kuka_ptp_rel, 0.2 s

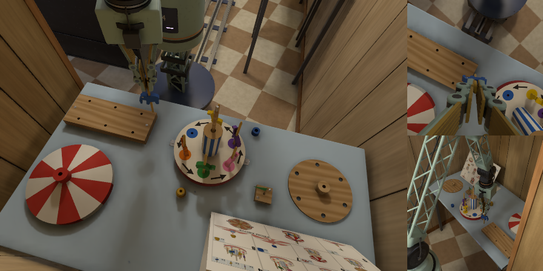R joints -13 30 128 -2 22 -5, 593 123 222, 0 -2 -100, -34 94 -1, 6. Torso joints 150. Camera 994 367 733, -48 -8 -88, -25 97 5

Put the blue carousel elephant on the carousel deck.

PTP_REL {A1 -4.55, A2 0.67, A3 -2.27, A4 -0.23, A5 1.32, A6 -8.09}
GRIP(0.0)
